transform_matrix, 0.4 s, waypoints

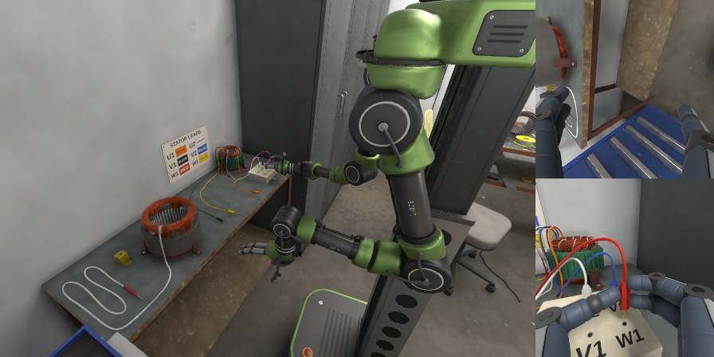R 588 -452 885, 89 -46 -2, -45 -89 10, 6, tips 0 -12 129, 12 10 130, -12 10 130. L 350 220 869, 64 0 -77, -77 0 -64, 126, tips 0 75 145, 12 -74 147, -12 -74 147. Base. Camera 101 746 1578, 32 -78 -53, -92 -38 0
right matrix: 0.064 -0.451 0.890 0.588 0.079 -0.887 -0.455 -0.452 0.995 0.100 -0.021 0.885; gripper: 0.006; thumb: 0.000 -0.012 0.129; index: 0.012 0.010 0.130; middle: -0.012 0.010 0.130
left matrix: 0.002 -0.768 0.641 0.350 -1.000 -0.001 0.002 0.220 -0.001 -0.641 -0.768 0.869; gripper: 0.126; thumb: 0.000 0.075 0.145; index: 0.012 -0.074 0.147; middle: -0.012 -0.074 0.147
base: 0.000 0.000 0.000

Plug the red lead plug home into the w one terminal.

right matrix: 0.072 -0.450 0.890 0.586 0.069 -0.888 -0.455 -0.451 0.995 0.094 -0.033 0.873; gripper: 0.000; thumb: 0.000 -0.005 0.125; index: 0.012 0.004 0.127; middle: -0.012 0.004 0.126
left matrix: 0.002 -0.767 0.641 0.350 -1.000 -0.001 0.001 0.220 0.000 -0.641 -0.767 0.869
